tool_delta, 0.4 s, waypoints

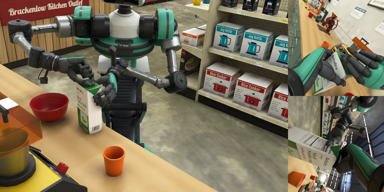R -171 470 944, 68 32 -66, 70 -2 72, 0, tips 15 39 122, 17 52 122, 7 45 63, -10 43 56, -22 42 51. L -173 515 955, -77 20 -60, -61 0 79, 85, tips 15 11 123, 21 -88 127, 4 -89 125, -13 -90 121, -27 -91 109. Camera 670, 2 48 88, 100 -5 0

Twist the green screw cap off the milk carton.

R505502496499500500501t506534481i507470482m500500500r500500500l501499500 L497483500501500500485t501448501i499522498m500511499r500503500l500499500
